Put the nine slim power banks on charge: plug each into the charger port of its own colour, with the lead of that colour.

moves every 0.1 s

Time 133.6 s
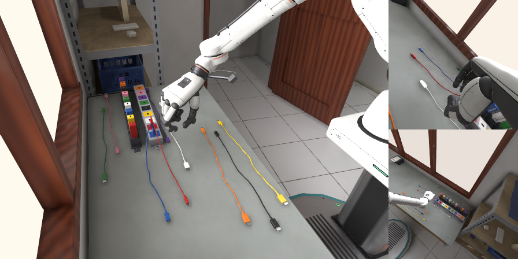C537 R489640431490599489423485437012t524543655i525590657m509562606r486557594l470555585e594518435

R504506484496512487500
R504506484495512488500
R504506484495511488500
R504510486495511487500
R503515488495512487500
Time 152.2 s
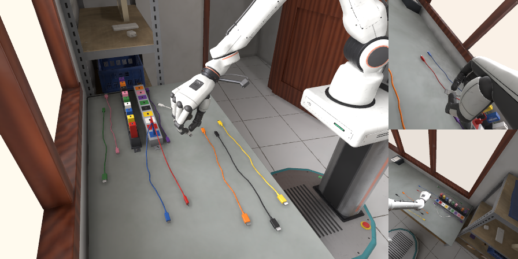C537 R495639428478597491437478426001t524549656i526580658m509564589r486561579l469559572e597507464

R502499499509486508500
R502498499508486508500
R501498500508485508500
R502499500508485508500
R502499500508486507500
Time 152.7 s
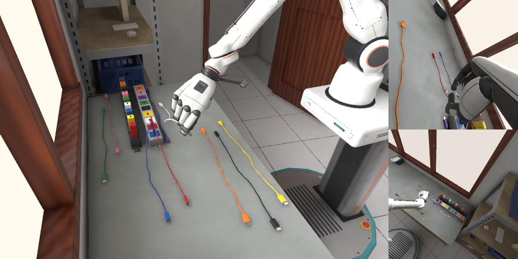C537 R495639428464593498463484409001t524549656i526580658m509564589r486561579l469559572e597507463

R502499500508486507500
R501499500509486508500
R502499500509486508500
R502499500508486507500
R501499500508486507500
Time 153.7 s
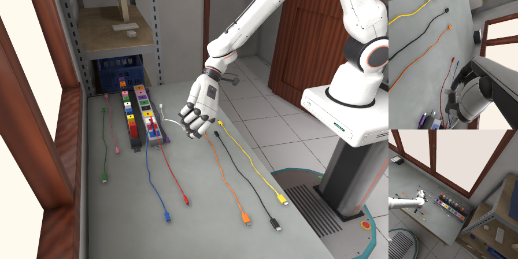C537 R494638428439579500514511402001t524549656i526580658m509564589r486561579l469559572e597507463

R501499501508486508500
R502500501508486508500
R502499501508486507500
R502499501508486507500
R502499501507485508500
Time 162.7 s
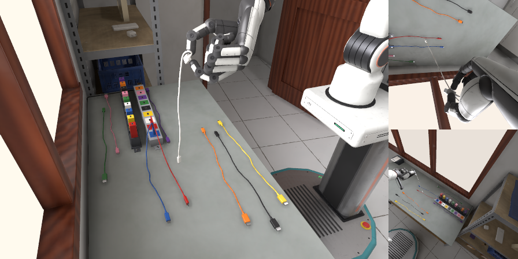C537 R497560393404521484527579444001t527549656i528579657m509564589r486561579l469559572e641492461

hold
hold
Rt502516492i500487492
hold
hold
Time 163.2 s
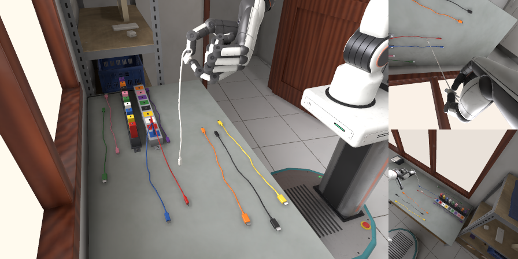C537 R497560393404521484527579444001t528549656i526579657m509564589r486561579l469559572e641492461

hold
hold
hold
hold
hold
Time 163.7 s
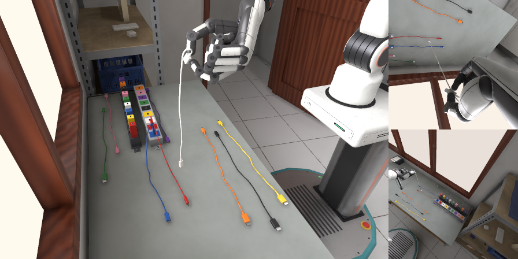C537 R497560393404521484527579444001t528549656i526579657m509564589r486561579l469559572e641492461

hold
hold
hold
Rt500516492i503487493
hold
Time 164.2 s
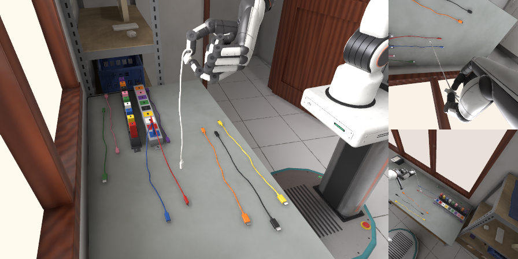C537 R497560393404521484527579444001t527549656i527579657m509564589r486561579l469559572e641492461

hold
hold
hold
hold
hold
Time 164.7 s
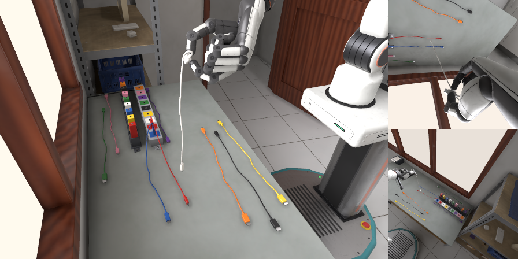C537 R497560393404521484527579444001t527549656i527579657m509564589r486561579l469559572e641492461

hold
hold
hold
hold
hold
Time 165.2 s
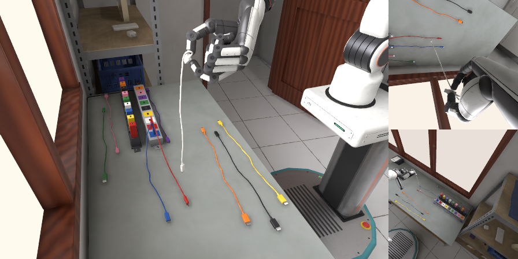C537 R497560393404521484527579444001t527549656i527579657m509564589r486561579l469559572e641492461

hold
hold
hold
hold
hold
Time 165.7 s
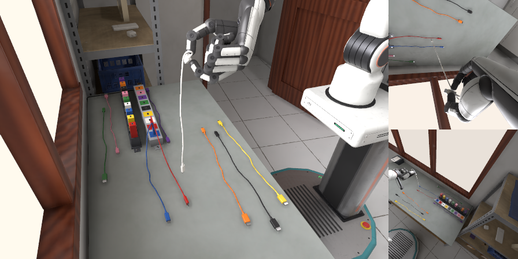C537 R497560393404521484527579444001t527549656i527579657m509564589r486561579l469559572e641492461

hold
Rt499516492i501487493
hold
hold
hold
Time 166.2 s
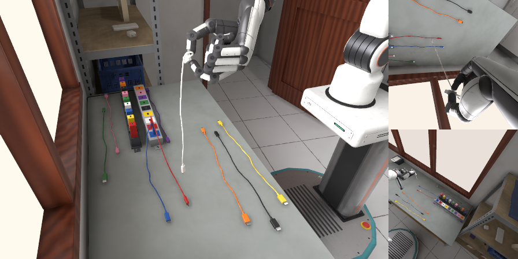C537 R497560393404521484527579444001t525549656i526580658m509564589r486561579l469559572e641492461

hold
hold
hold
hold
hold
hold
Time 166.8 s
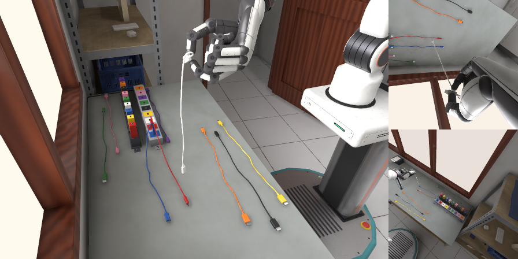C537 R497560393404521484527579444001t525549656i526580658m509564589r486561579l469559572e641492461

R501499501500498502500
R501498501500496504500
R500497502501495506500
R501497502502495507500
R501498501502494508500
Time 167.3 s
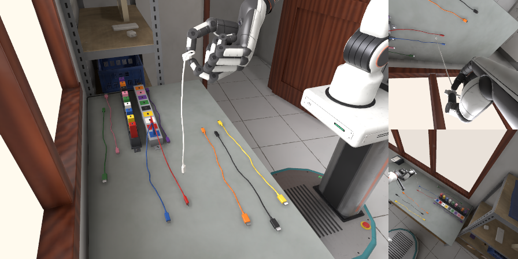C537 R497559393404512477523582448001t524549656i526580658m509564589r486561579l469559572e642492462

R501498501502494508500
R500497501503494508500
R501497501503494507500
R501496502503494507500
R501496502503494508500
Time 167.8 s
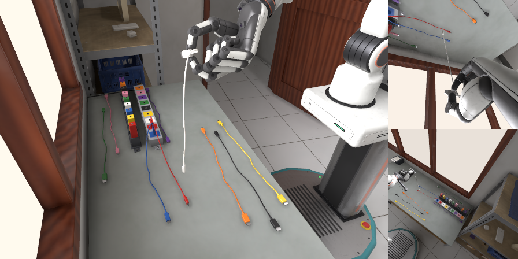C537 R497557393406501466517587454001t524549656i526580658m509564589r486561579l469559572e644492463

R501497501503495508500
R500498501503495508500
R501498501503495508500
R501497501503495508500
R501496501503494508500
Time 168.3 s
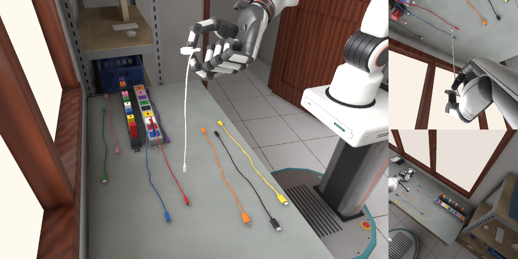C537 R498555392410490458509591460001t524549656i526580658m509564589r486561579l469559572e645492464

R501497501503494509500
R500497501503494510500
R500497501503493511500
R500497501504492512500
R500496501504491513500
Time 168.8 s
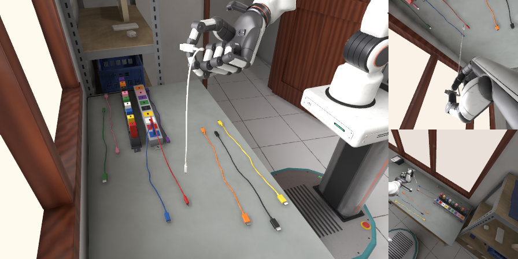C537 R498553391419477446496594466001t524549656i526580658m509564589r486561579l469559572e643492463

R500495502503491514500
R500496502503492514500
R500497502502495511500
R501497501501497507500
hold
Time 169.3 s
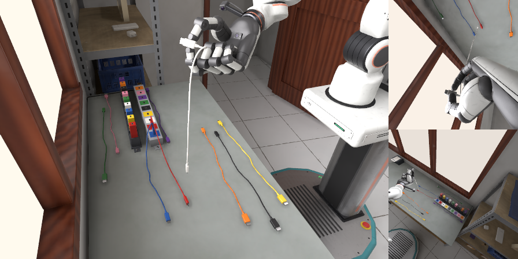C537 R499551391433464435480593469001t524549656i526580658m509564589r486561579l469559572e639492463

hold
hold
hold
hold
hold
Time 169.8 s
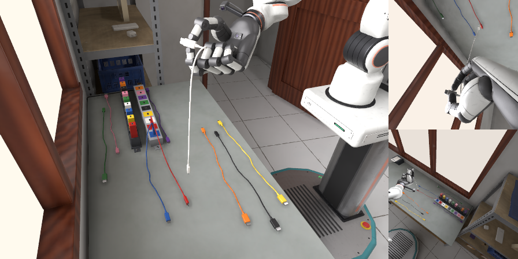C537 R499551391433464435480593469001t524549656i526580658m509564589r486561579l469559572e639492462

hold
hold
hold
hold
hold
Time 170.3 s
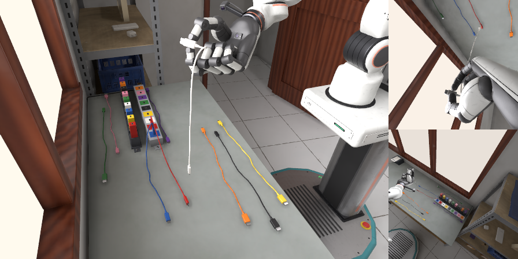C537 R499551391433464435480593469001t524549656i526580658m509564589r486561579l469559572e639492462

hold
hold
hold
hold
hold
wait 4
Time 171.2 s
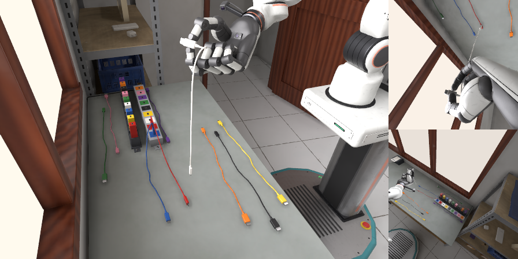C537 R499551391433464435480593469001t524549656i526580658m509564589r486561579l469559572e639492462

hold
R500499501502498500500
R500499501504496500500
R500498502507493500500
R501498503511491501500
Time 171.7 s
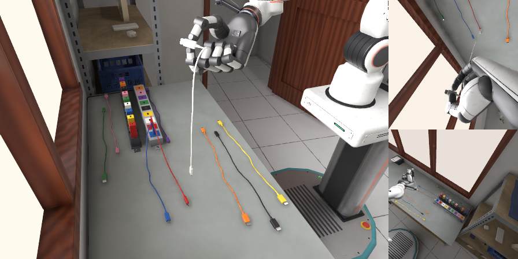C537 R499551391437468429482595473001t524549656i526580658m509564589r486561579l469559572e639492463

R501497504514490501500
R501497504515489501500
R500496504516490501500
R500497503516491502500
R500496503516491502500
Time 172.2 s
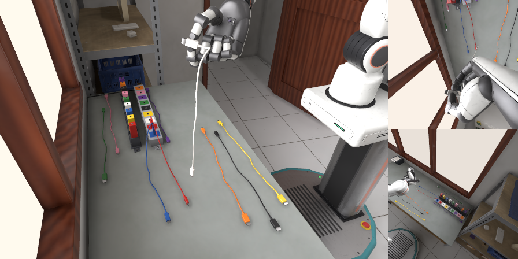C537 R500551392452490413483598498001t524549656i526580658m509564589r486561579l469559572e637492463

R500496503516491503500
R500497503515490504500
R500498502514489504500
R500497503513489504500
R500496503513489504500
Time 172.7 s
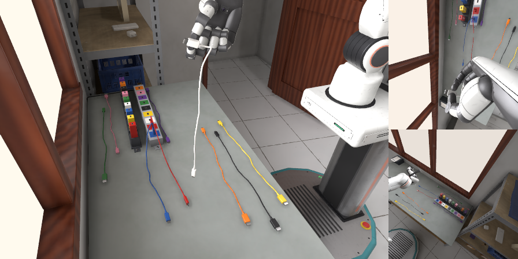C537 R501551393472515405473594523001t524549656i526580658m509564589r486561579l469559572e633493462

R500497503513488505500
R500497502512487506500
R500498502512488507500
R500497502512488507500
R501496502511488508500
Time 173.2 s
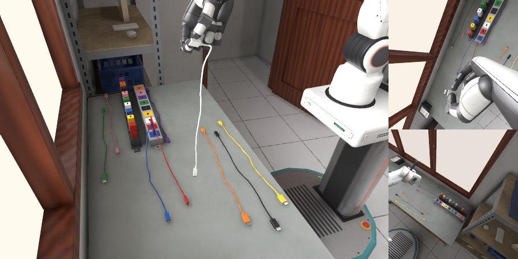C537 R501551395492536407456582536001t524549656i526580658m509564589r486561579l469559572e628494461

R501497502511488508500
R501497502511488509500
R501497502510489510500
R501497502509489510500
R501497503508488511500
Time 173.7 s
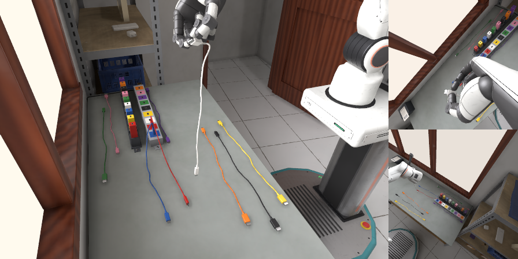C537 R502551396503551414436567538001t524549656i526580658m509564589r486561579l469559572e626494460

R500498503506488511500
R501498503503487511500
R501498502497487510500
R500499502491487508500
R500501502487488505500
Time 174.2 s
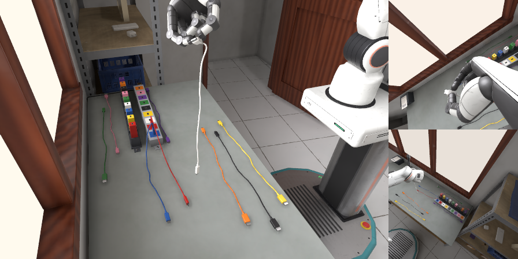C537 R502551397516552416416552516001t524549656i526580658m509564589r486561579l469559572e625494461

R500501502485489504500
R500500502484490504500
R500500502484491503500
R500501501483492502500
R500501501482492502500
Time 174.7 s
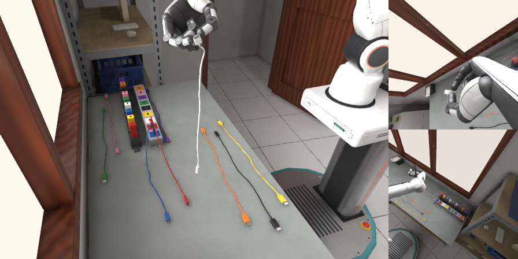C537 R502550396529527408413547487001t524549656i526580658m509564589r486561579l469559572e617497464

R500500501482493502500
R500500501482494501500
R501501501482494500500
R501501501481493499500
R501501500481494497500
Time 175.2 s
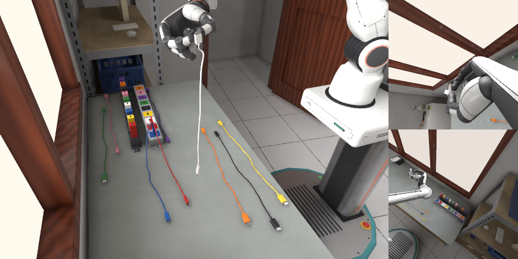C537 R503549396540498408415537462001t524549656i526580658m509564589r486561579l469559572e604503466

R501501500482496494500
R501501500483498491500
R501501500484500489500
R502501500485501487500
R502501500487501487500
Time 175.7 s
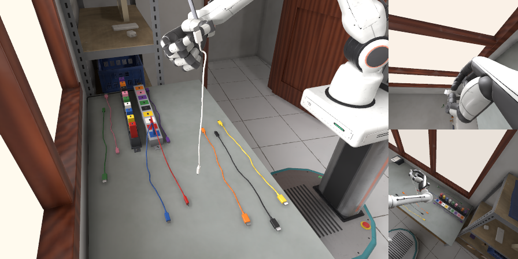C537 R503548396537464414422539450001t524549656i526580658m509564589r486561579l469559572e596508466

R502500500492500492500
R501499500497500497500
R501499501
hold
hold
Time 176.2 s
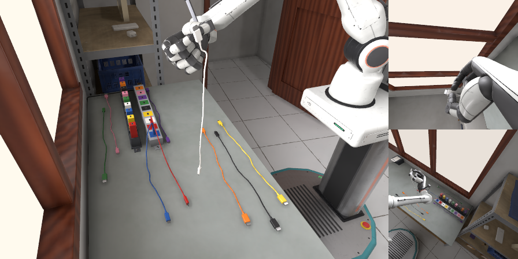C537 R503548397535459416424540449001t524549656i526580658m509564589r486561579l469559572e595508465

hold
R502499500
hold
R502499500t500515492i503486492
hold
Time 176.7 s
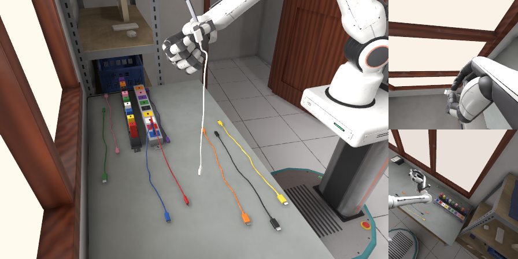C537 R503548396535459416424540449001t524549656i526580658m509564589r486561579l469559572e595508465

hold
hold
hold
hold
R501499500499500499500
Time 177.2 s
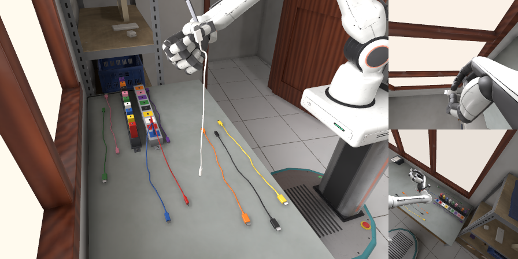C537 R503548396535458416424540449001t522550655i526580658m509564589r486561579l469559572e595508465

R501500500496501497500
R502500500492501493500
R502500500489501489500t504515492
R502500500488501487500
R502500500488500487500
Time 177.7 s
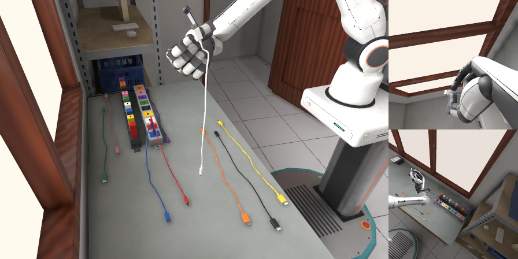C537 R503547397524440424431544443001t522550655i526580658m509564589r486561579l469559572e594509464

R502499500488500487500
R502499500488500487500
R503500499489501486500
R503500500490502485500
R502498500492503484500
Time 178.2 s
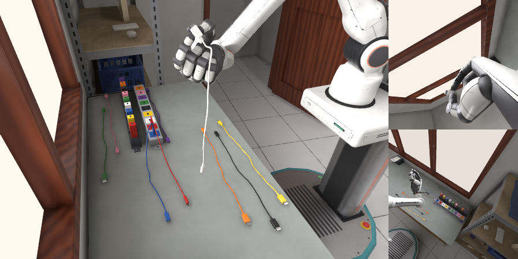C537 R502546397503422438442549435001t522550655i526580658m509564589r486561579l469559572e595508461

R502498500495503484500
R503498500497503483500
R503499500498503483500
R503498500499503483500
R502498500499502483500
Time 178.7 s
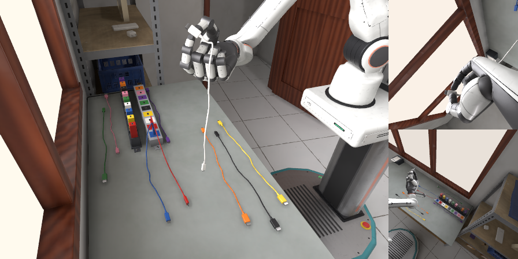C537 R501546397474422443456562435001t522550655i526580658m509564589r486561579l469559572e607501460

R502498501499502482500
R502498501499502482500
R503497500499501482500
R502498500498500482500
R502498501498500482500
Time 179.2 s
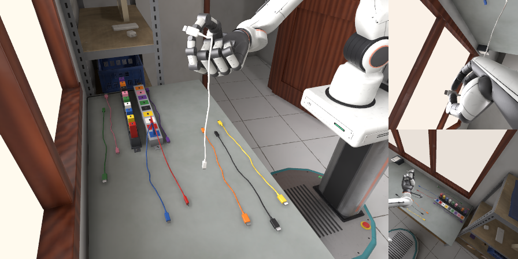C537 R500546397451432446475571434001t522550655i526580658m509564589r486561579l469559572e621496461

R502498501499500482500t505515492
R501499500499500482500
R501501498499501482500
R500502497500501482500
R501503497500502482500
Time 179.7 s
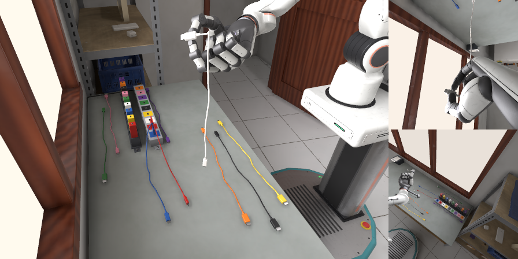C537 R499549396428454448501574433001t525549655i526580658m509564589r486561579l469559572e632493462

R500504497500503482500
R501505496500504483500
R500504497500506483500
R500505497499507483500
R500504497499507483500
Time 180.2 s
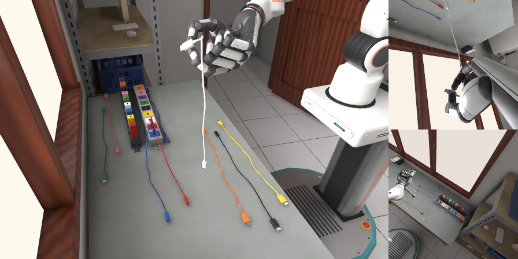C537 R498553395412479457518570431001t525549655i526580658m509564589r486561579l469559572e640492463

R500505496499508484500
R500504497498509485500
R501504497497510485500
R500504497496510486500
R500504497496510487500
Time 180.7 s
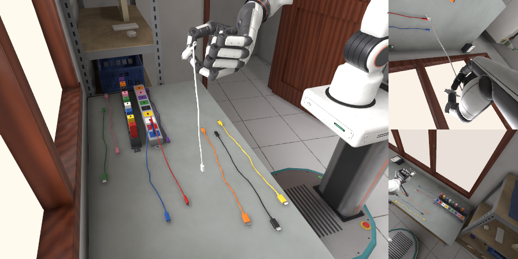C537 R497557393404503474523561424001t525549655i526580658m509564589r486561579l469559572e643492463

R500503498497508491500
R501500500498506495500
R501499500
hold
hold
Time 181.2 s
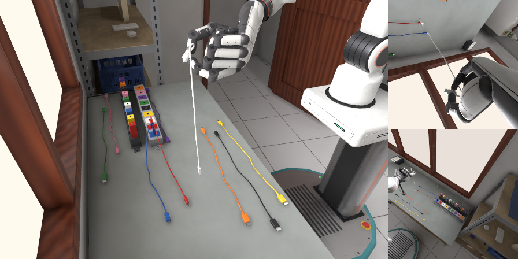C537 R497558393402509481521557421001t525549655i526580658m509564589r486561579l469559572e643492463

hold
hold
hold
R500500502500500499500
hold
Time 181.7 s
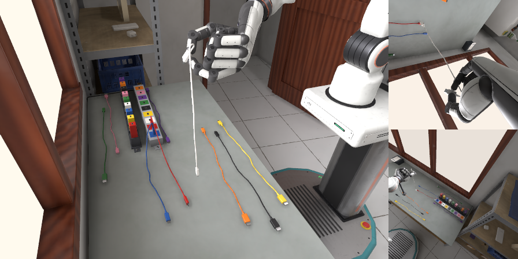C537 R497558393402510481521557421001t525549655i526580658m509564589r486561579l469559572e643492463

hold
hold
hold
hold
hold
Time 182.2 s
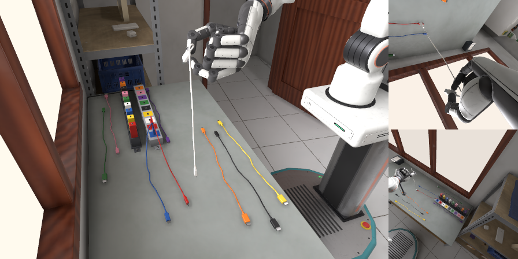C537 R497558394402510481522557421001t525549655i526580658m509564589r486561579l469559572e643492463

hold
hold
hold
hold
hold
